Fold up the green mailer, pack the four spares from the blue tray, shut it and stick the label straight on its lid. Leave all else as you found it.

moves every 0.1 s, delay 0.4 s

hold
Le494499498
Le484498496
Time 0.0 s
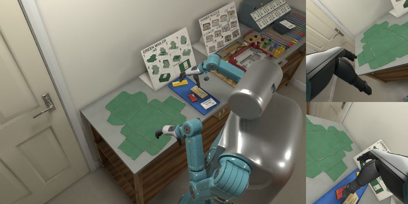C550 R555781522500600500410500545096t515488623i521606624m504606625e642758496 L520780422500600500590500455096t515512623i521394624m504394625e552779357

Le479497494
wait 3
B500501498
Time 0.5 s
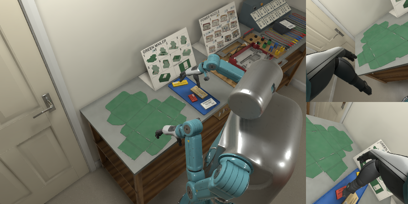C550 R555781522500600500411500545096t515488623i521606624m504606625e642758496 L520780422500600500590500455096t515512623i521394624m504394625e547779356

B498504489
B495509474
B491515458
B489520445
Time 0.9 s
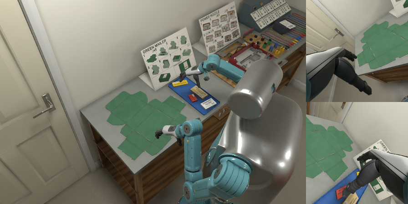C550 R555781522500600500411500545096t515488623i521606624m504606625e642758496 L520780422500600500589500455096t515512623i521394624m504394625e546778355

B488523436
B488524433
B488523434
B489521440
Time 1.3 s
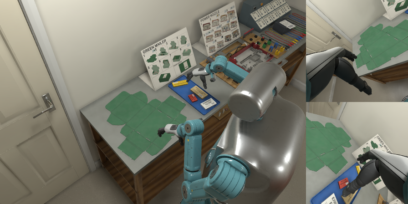C550 R572781520500600500416500555096t515488623i521606624m504606625e655758483 L524780424500600500584500445096t515512623i521394624m504394625e543778355

B490518449
B493513462
B496507478
hold
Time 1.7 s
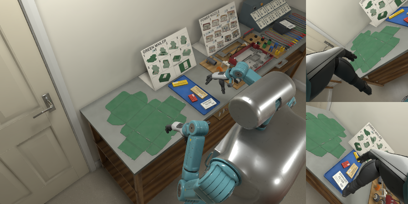C550 R598781511500600500429500570096t515488623i521606624m504606625e673758458 L533780427500600500571500430096t515512623i521394624m504394625e537778356

hold
hold
hold
hold
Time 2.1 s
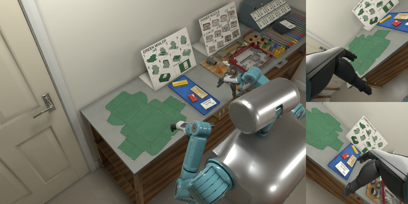C550 R608781506500600500435500576096t515488623i521606624m504606625e678758448 L536780427500600500565500424096t515512623i521394624m504394625e535778356

hold
R484498505499499499500 L483497505499499499500t500499500i500501500m500501500
R465495510499498499500t500502501i500498501m500497500 L464495509499498499500t500496501i500503501
R449492515498497498500t500508502i500495501 L446493513498496498500t500499500i500501500
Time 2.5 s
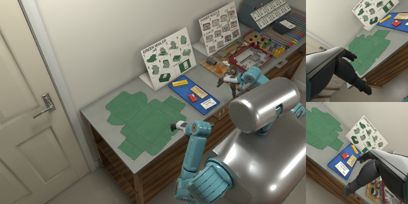C550 R608781507500600500435500576096t515488623i521606624m504606625e678758449 L536780427500600500566500424096t515512623i521394624m504394625e535778356

R440491516498496498500t500502501i500498501m500498500 L437492515498496498500t500498501i500502501m500503500
R435489518498496498500 L433490517498496498500m500503500e458481515
R433489518498496499500t500499500i500499500m500497500 L433490517498495498500m500503500e442473510
R431489519498495498500t500501500 L432489517498495497500e436465505
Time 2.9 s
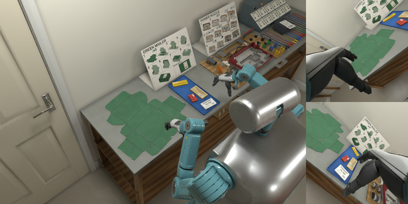C550 R595779510502600498433503574096t515490624i521603625m504604625e668758458 L523778431502600498568498426096t515509624i521396625m504395625e530776359

R431490519498495498500 L431489516498495497500t500497500i500501500m500503500e445462504
R432489518499495499500 L433490515498495498500t500495501m500501500e462466508
R433490517499496499500t500503500i500498500m500497500 L437491515498495498500t500485503i500508502m500505501e475470512
R439491517499496499500t500507501i500495501 L446492514499496498500t500498500i500504500m500503500
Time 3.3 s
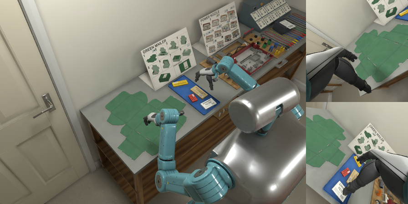C550 R568775518506600494429508569095t515492624i521601625m504602625e640754471 L495774438506600495572492431096t515509624i521398625m504398625e508766364

R445492515499496499500t500502500i500498500m500498500 L455494511499497499500t500492501i500506501m500504500
R458494511499497499500t500505501i500497501m500498500 L470496507t500504498i500499498
R471496507t500511501i500493501m500496500 L485498504t500496500i500502500m500503500
R485499503t499500500i500501500m500499500 L495500502t500505499i500497499m499500500
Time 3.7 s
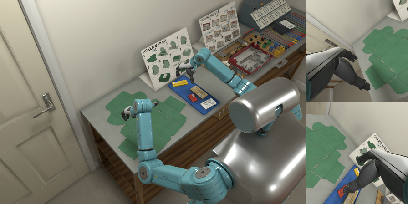C550 R541770525510599492425513564088t515496625i521598626m504599625e611741475 L469770444510599492576487437081t515499626i521403627m504402626e495752369

R494501501t500505500i500497500m500498500 Li500499500m500499500
Rt500493499i500504499m500501500 L501500500500500500500m500499500
L501500500
hold
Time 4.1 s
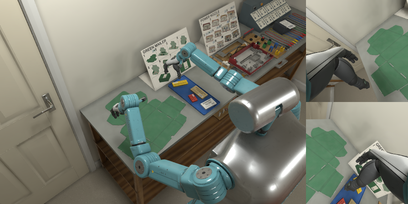C550 R527768529511599491423514562076t515503626i521593627m504596625e596726473 L460768446511599491577486438079t516499625i521404626m504404625e493747371

R500501500 L500501500
R500506500e498506499 L500506500e501506502
R500512500e498515500 L500512500e502514503
R500519500e499523501 L500519501e502522504
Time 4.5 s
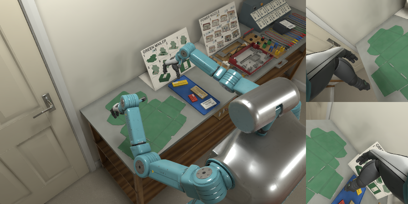C550 R527768529511599491423514562084t515497625i521597626m504597625e595727473 L461768446511599491577486438085t515503625i521403626m504403625e493747371

R500525501e499527501 L500524501e502526503
R500526500e499528501 L500526500e502526502
R500522499e499525502 L500522500e500523502
R500518500e499523503 L500518500e499521503
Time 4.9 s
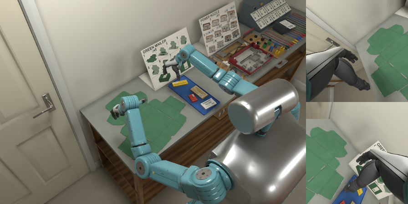C550 R527773529511599491423514562085t515497625i521597626m504597625e595732473 L461773446511599491577486438085t515503625i521403626m504403625e494752372

R500519500499500500500e499524503 L500518500e499522503
R500521500e499526503 L499521500e499524503
R500520500e500527503 L499520500e499524503
R500520501e500527503 L500520500e499524503
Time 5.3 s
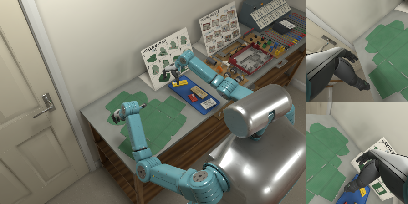C550 R527783529511599491423514562085t515497625i521597626m504597625e595743473 L461783446511599491577486438085t515503625i521403626m504403625e495762372

R500521500e500527503 L501521500499500500500e499524503
R500521500e500528503 L501521500e499524503
R500520500e500528503 L500520500e499524503
R500519500e500527504 L500519500e499524503
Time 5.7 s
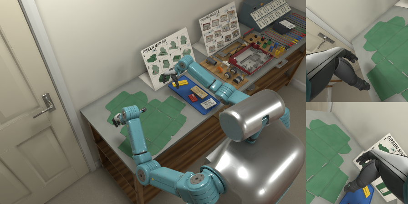C550 R527791529511599490423514562085t515497625i521597626m504597625e595755474 L460791446511599491577486438085t515503625i521403626m504403625e494773373

R500519500e500527504 L500519500e499525503
R500519500e499528503 L500520500e499526503
R500518500e499528503 L500519500e499526504
R500514499e499527504 L500514500e498524505
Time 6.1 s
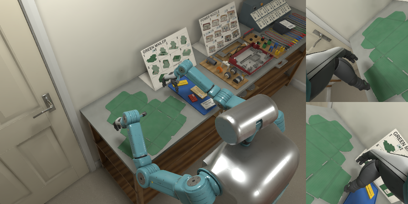C550 R527800529511599490423514562085t515497625i521597626m504597625e595766476 L461800446511599490577486438085t515503625i521403626m504403625e494783374

R501507500501500500500e499518503 L500506500501499500500e499516505
R500501500
hold
hold
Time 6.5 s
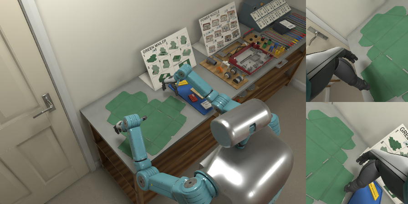C550 R527808529511599491423514562085t515497625i521597626m504597625e595778477 L461808446511599491577486438085t515503625i521403626m504403625e493794376

hold
hold
R501517500 L500517500e497504491
R501533500 L501533500500501500500e499510485
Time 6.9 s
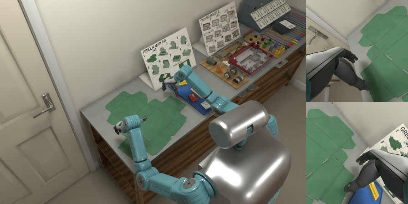C550 R527807529511599492423513562085t515497625i521597626m504597625e595780477 L461807446511599492577486438085t515503625i521403626m504403625e493795377

R501543500499499499500 L501542499e504514484
R501541500 L501541500
R501532500 L501532500
R501522500 L501522500
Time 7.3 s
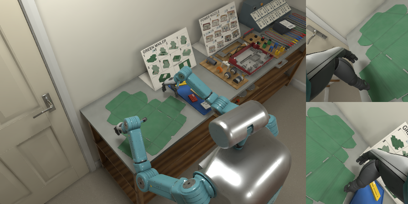C550 R527814529511599491423514562085t515497625i521597626m504597625e596783476 L461814446511599491577486438085t515503625i521403626m504403625e493797374

R500513500 L500513500
R501509500 L500509499
R501506499 L500506499
hold
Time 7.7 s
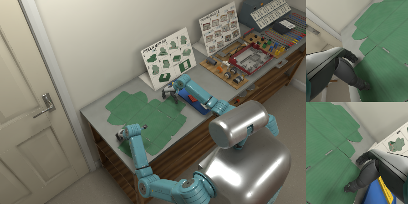C550 R528828529511599491422515561085t515497625i521597626m504597625e596786474 L461828446511599491577486438085t515503625i521403626m504403625e496802370

hold
Lm500498501 B499500500
B491500500
B479500500
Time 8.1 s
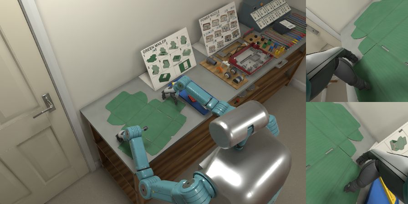C550 R528829529510599492422513562085t515497625i521597626m504597625e597787474 L461829446510599492577488437084t515503625i521403626m504404625e496802369

Ri500499500m501499502 B473500500
Rm501495502 Lm499505501 B478500500
Lm500506501
Rm500494501 Lm500506501
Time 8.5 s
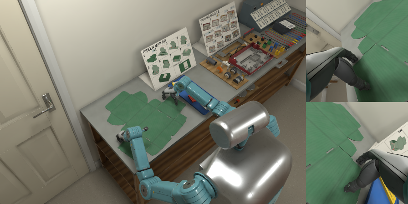C550 R530829526510599492422512562087t515497625i521598626m504601624e600787471 L463829444509599493577488437088t515503625i521403626m505398625e499802366

Lm500506501
Rm500497501 Lm500504501
hold
hold
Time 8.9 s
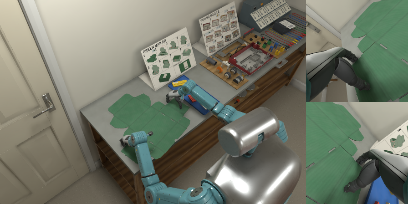C550 R534829521510599492422512562085t515497625i521597626m504597625e603788466 L467829439509599493577488437086t515503625i521403626m504402625e503802361

R510501488499502500500 L504501494499502499500
R520501475499505499500 L508501486499504499500
R527501467499507498500 L511501481498505498500
R528501466498507498500 L511501480498506498500
R526501467498506499500m499499500 L510501482499506498500
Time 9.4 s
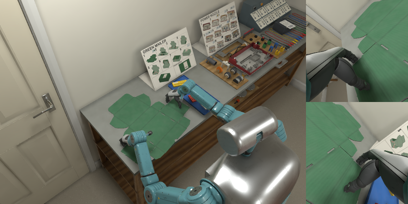C550 R534829521510599492422512562085t515497625i521597626m504596626e605790466 L467829439509599493577488437085t515503625i521403626m504403625e503803361

R526502468499506499500m499500499 L510501482499506499500
R527502465499506499500 L510501482499506499500m500500501
R527501465499506499500m500500499 L510501482499506499500
R520501474498505499500 L508502487499505499500m500500501
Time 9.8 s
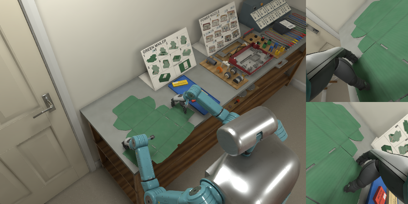C550 R544829508509599491428513569084t515497625i521597626m504595626e617802460 L471829432509599491572487431084t515503625i521403626m504405626e503806354

R511499486 L504501493499502498500m500501500
R506491496 L499497501500499495500m500501499
R503482499t500502500i500497500m501498501 L494491507502496490500
R496484492501498500500t500504501 L487485515506492482500
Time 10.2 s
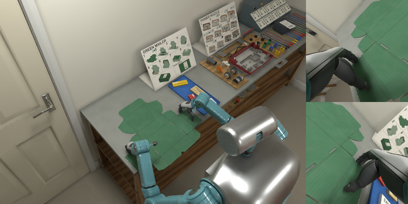C550 R555829495508599491434512574085t515497625i521597625m504596625e626810452 L475829425509599490566487426085t515503625i521403626m504403626e503808347

R487494480501496501500t500514501i500492501m500494500 L481483521509489475500m500499500
R477501464502494502500t500503500i500497500m500497500 L480486524511486471500
R469502452503492503500t500500499i500496500m500496500e490507485 L481490523512483471500
R465501445504490504500t500498499e492503493 L482495522512481472500e493487515
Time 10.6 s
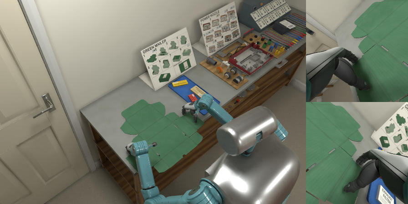C550 R557824492508599490435513575083t515498625i521595626m504595625e625809453 L475826426519598493566482427085t515503625i521403626m504404625e502806351

R463501443504489505500t500504500i500497500m500497500e491499498 L483497521511480473500e491488509
R464502444503489505500t500500499i500499500e488495503 L483498520511480473500e494490508
R467501448502490504500t500503500i500496500m500496500e486491509 L485499519511480473500e495491505
R476501461502493503500t500503500e487492507 L487500517510481476500e497494504
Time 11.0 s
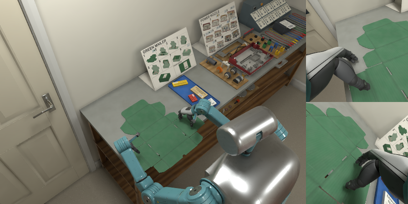C550 R546824476506600494428508569073t515503625i521590626m504591625e621811449 L468820436556581516570464438085t515503625i521403626m504403625e499800361

R485501476501496502500t500509500i500495500m500497500e491494504 L489500514508483480500
R493501488t501521498i500488499m500493499e496497503 L493500510505488485500
Rt500501500i500499500m500499500 L495501507503492491500
Rt500495500i500503500 L498501504502495496500
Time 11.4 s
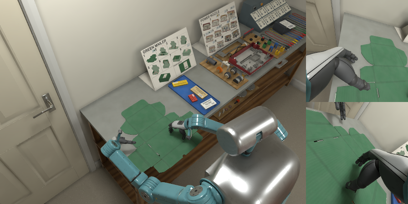C550 R532824454501600500418500557067t515505624i521587626m504587625e616808451 L462818446574550545567445450085t515503625i521403626m504403625e496795364

R500500501 L500500501
hold
hold
hold
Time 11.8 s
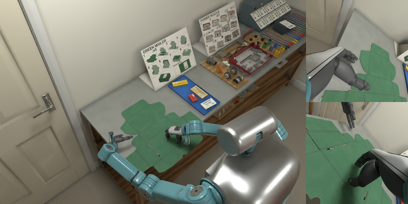C550 R529825449499600501417499556050t516516624i521580625m504583625e614808451 L459817451574531560563436456085t515503625i521403626m504403625e497795366

R499509501 L500504505501499498500
R499516502 L500508510502497495500
R499516502501499501500 L500507510502496495500
R500511500502499502500 L499504506
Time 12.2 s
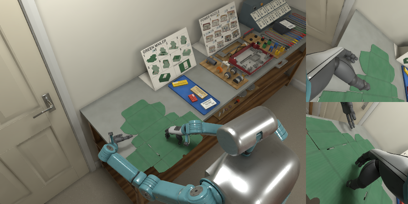C550 R529825449499600500417499555061t515509624i521585626m504585626e614808451 L459817451573531561563436457085t515503625i521403626m504403625e497795366

R501507498505500505500 L500502503500499499500
R502506497509500507500m500501500 L501501502
R502506497511500509500 L506501506
R503507497511500509500 L513501512
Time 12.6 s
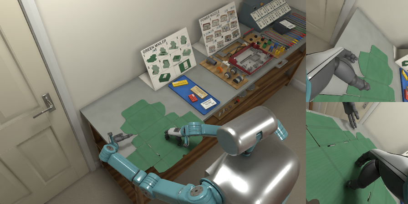C550 R529830450498600502416497555061t515508624i521585626m504585625e617809451 L459820454572525564561433458085t515503625i521403626m504403625e497794368

R502507499507500506500 L524501524
Rm500502500 L532501531
R499508501499500499500 L526501525
R499508501497500497500 L513500514500500501500
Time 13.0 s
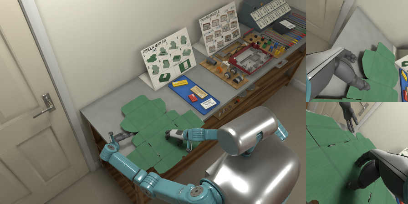C550 R529830450486598516418479553062t514508624i521585626m504584625e623811449 L462820457572525565561433458085t515503625i521403626m504403625e499795369

R498510502493500494500m500502501 L503499506501500502500
R498511504490500491500t502501501i501500500 L500497503502501502500
R498512503489500490500 L500496502503501503500
R498512502490500490500t502500501i501503500m500504501 L500492500504502505500e498504493
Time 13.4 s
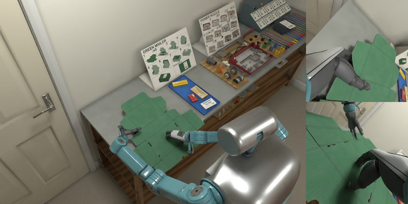C550 R529830449485597516418478553062t514508624i521585625m504585625e623812448 L472820466572526565562433458085t515503625i521403626m504403625e505796374

R500512501492500491500t502500500m500505501 L506479492506503509500e497513480
R502512499494500492500t502498500i502506500m500507501 L512466483509505513500e494519466
R503511498496500493500m500508502 L521464475513507516500i501501500e494521455
R504511498496500494500t502496500i502506500m500508502 L526469470515509517500i501502500e500521455
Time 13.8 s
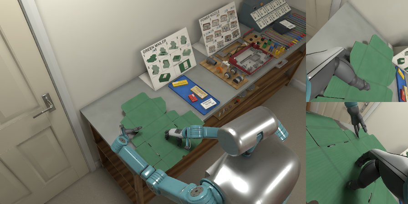C550 R528830450495600503417495555062t514507625i521584625m504584625e618809450 L472818467572527565564438455085t515503625i521403626m504403625e505797372

R503511498497500495500t500498500i502506500m500508502 L528477467517510519500i501503500
Rt499499500 L528485465519511520500i501505501
Rm500507502 L528495463521511520500
L529503462521511519500i501505501
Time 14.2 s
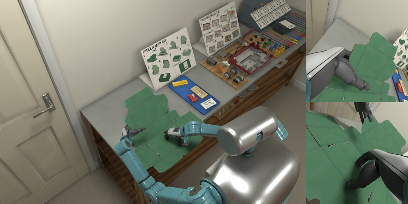C550 R529830450501600498417502555067t516506625i521588625m504588625e615808450 L480805457570532564571462441086t515503625i521400625m504403625e504806356

Ri500503500 L529511462522510518500i500505501
Rm500507502 L528518462522510517500
L526525465521508516500
Ri500502500 L522527470519506513500e538509481
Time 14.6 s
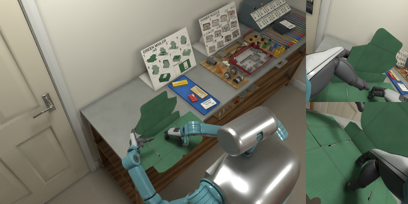C550 R529830450502600498417502555070t515505625i522590625m504589625e615808450 L492801441569535563567502426086t515503625i522402625m504403625e513815338

Ri500501500 L510516485
Ri499501500 L496501501500501500500
R501511500497500495500i499500500 L478484518487497492500
Rt500496500i499504500m501511502 L462474528479494485500m500502500
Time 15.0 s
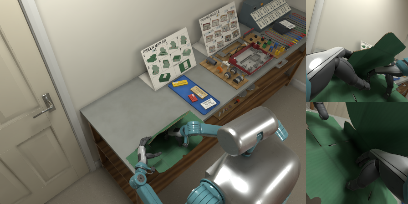C550 R529830450502600498417502555071t515504625i522591625m504589625e615809450 L503810426568531566554539426085t515503625i521405626m504402625e528820324

R502511500496499494500e497496505 L451477531475492483500i500501500m500501500e444479528
R502510500495499493500i499505500m501512502e495493508 L446489527473492482500i499500500
R502509500494500491500t500496500i499506500m501515502e492492508 L441503518473493483500i500499500
R502508499493500490500i500506499m501516501e490491508 L440516509474495484500
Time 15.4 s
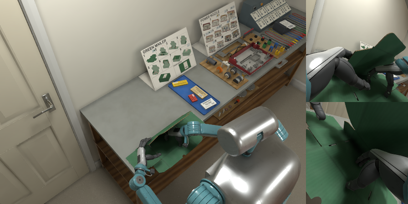C550 R529830449502600498417503555071t515504625i522591625m504590625e615808450 L496805431569533564559524423084t515503625i521405626m504403625e518817327

R502507499492500489500t500495500i500505500m501519501e488488510 L456529501475500488500i500499500
R502507499492500488500i500501500m501519500e488486511 L477538496476504491500i500499500
R502507499492500488500t500495499i500501500m501522499e487486509 L494538494482505494500
R502507499492499488500m501522498e488488507 L504531496488505497500
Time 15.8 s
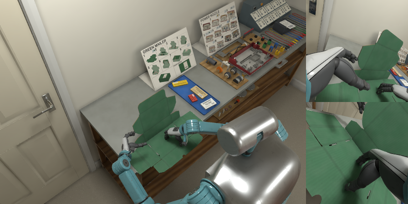C550 R530829449509599494417511555082t515499625i521598625m504593625e612805454 L473805438573538556566479428084t515503625i521405626m504404625e498805340

R502507499492499489500t500495499i500504499m501524497e489490505 L517520505494503499500
R502507499492500490500t500498500i500502500m501522498e491491504 L525509512
R502508499493500491500t500496499i500505499m501526496e493492504 L527501505499498500500
R502509499494499492500e495493503 L525494493499497500500
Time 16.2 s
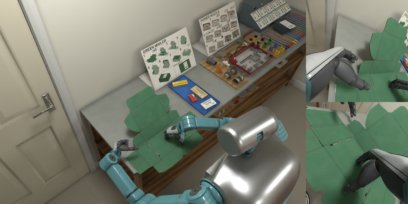C550 R530827449520597487419524554090t515494624i521600625m504598625e607799459 L469820435581543540558454432085t515503625i521404626m504404625e492799346

Rm501524495e498495503 L526490483500495500500
Rm501524495 L529488482500494500500
R502512500497500496500t500499500 L532489488500493500500
Rm501524494 L532490498500492499500
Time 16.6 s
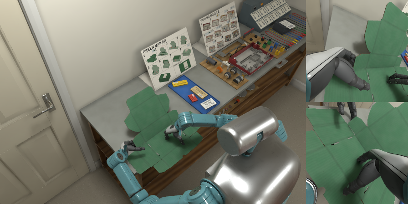C550 R531825448527595482421533552096t515490623i521605624m504603626e604795461 L480821436580544540559453435085t515503625i521403625m504404625e496804342

L532492509500492499500
L530493519500492499500i500503500
Rm501524493 L525496527500492499500
L518498529500493500500
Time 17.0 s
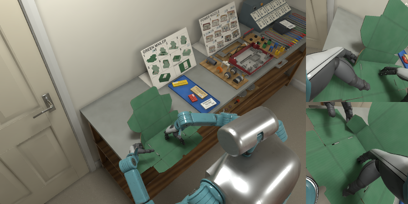C550 R531825448528594482421533552096t515488623i521606624m504604626e604794462 L493816431575545549566453441086t515503625i521402625m504404625e503809332

Rm501525493 L509500520
hold
L499501502
hold
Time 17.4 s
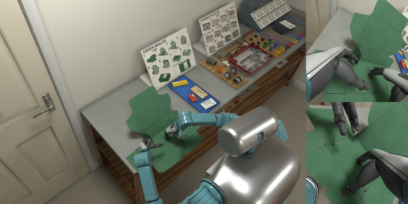C550 R531825448528594482422533552096t515488623i521606624m504605625e604794462 L504813441569544557572453450084t515503625i521404625m504404625e509813338

hold
hold
Li500500501
L497503502i500499501
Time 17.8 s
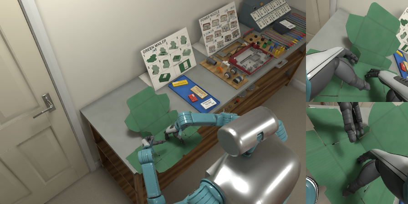C550 R531825448528594482422533552096t515488623i521606624m504605625e604794462 L505813443568545558573453450084t515503625i521404625m504404625e509813339

L497503503
Li500499500
Rm501525493
Li500500499
hold
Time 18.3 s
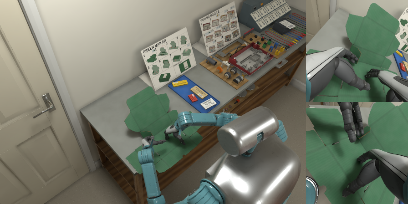C550 R531825448528594482422533552096t515488623i521606624m504605625e604794462 L504813443568545558573453450085t515503625i521404626m504404625e509813340

Le505503502
Le514506507
Li500499500e521509512
Le525509515
Le525508516
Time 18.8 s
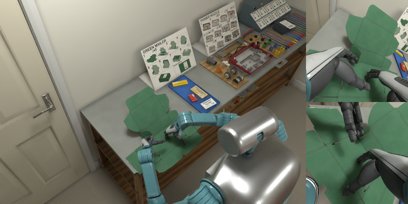C550 R531825448528594482422533552096t515488623i521606624m504605625e604794462 L504814443568545558573453450085t515503625i521404625m504404625e510813340

Rm500525493
Le508502505
hold
hold
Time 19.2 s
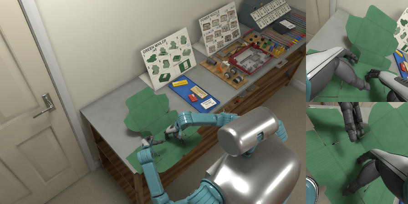C550 R531825448528594482422533552096t515488623i521606624m504605625e604794462 L504813443568544558573453450085t515503625i521403625m504404625e519817346

L476498491506504506500e478495480
Re498498501 L454494479512506511500i500501500e468492467
R499511501495500494500 L449497466516503513500
R497510502493500490500e489490503 L462505458518497513500
